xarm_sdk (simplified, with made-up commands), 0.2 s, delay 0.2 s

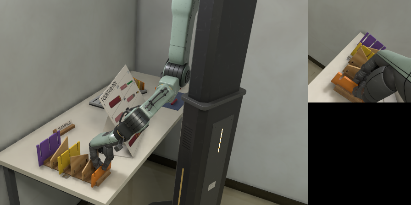R 55 397 65, 3 1 -100, 91 41 3, 1, tips 20 45 148, 31 64 150, 8 65 149, -14 49 78. Base. Camera -762 905 817, 66 -61 -45, -65 -75 6
arm.set_servo_cartesian([55.1, 397.3, 65.5, 178.0, 0.2, 114.2])
arm.set_gripper_position(4)
arm.move_thumb(19.6, 45.0, 148.3)
arm.move_index(30.8, 64.3, 150.5)
arm.move_middle(8.1, 65.1, 149.4)
arm.move_ring(-13.6, 48.7, 77.8)
base.move(0.0, 0.0, 0.0)

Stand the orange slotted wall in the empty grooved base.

arm.set_servo_cartesian([55.1, 397.5, 72.7, 178.0, 0.2, 114.2])
arm.set_gripper_position(0)
arm.move_thumb(21.6, 62.7, 142.2)
arm.move_index(28.9, 54.8, 146.9)
arm.move_middle(7.5, 58.7, 146.3)
arm.move_ring(-13.6, 48.7, 72.6)
base.move(-0.1, 0.0, 0.0)
